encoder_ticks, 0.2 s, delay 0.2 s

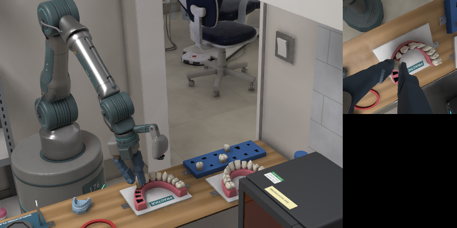R joints 28 15 113 10 44 44, 487 -211 58, 19 4 -98, 96 18 19, 15. Torso joints 109. Camera 1175 -1347 958, -40 80 -46, 90 43 -4
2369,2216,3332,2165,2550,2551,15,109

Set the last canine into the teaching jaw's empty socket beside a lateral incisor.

2369,2232,3343,2169,2522,2544,0,109
